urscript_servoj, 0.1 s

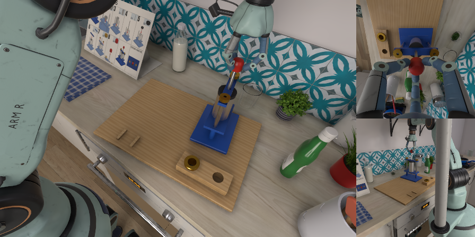R joints 19 25 64 2 85 -1, 528 -174 309, 0 0 -100, 95 -30 0, 31, tips 0 -22 145, 21 12 146, -20 12 146. Torso joints 300. Base. Camera 72 -299 590, 54 36 -77, 60 -80 5
servoj([0.3294, 0.4343, 1.1178, 0.0321, 1.4854, -0.0206])
rq_move(200)
set_thumb([0.000, -0.022, 0.145])
set_index([0.021, 0.012, 0.146])
set_middle([-0.020, 0.012, 0.146])
set_torso([0.300])
set_base([0.000, 0.000, 0.0000])

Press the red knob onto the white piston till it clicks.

servoj([0.3295, 0.4357, 1.1025, 0.0320, 1.5019, -0.0206])
rq_move(172)
set_thumb([0.000, -0.034, 0.145])
set_index([0.031, 0.018, 0.146])
set_middle([-0.031, 0.018, 0.146])
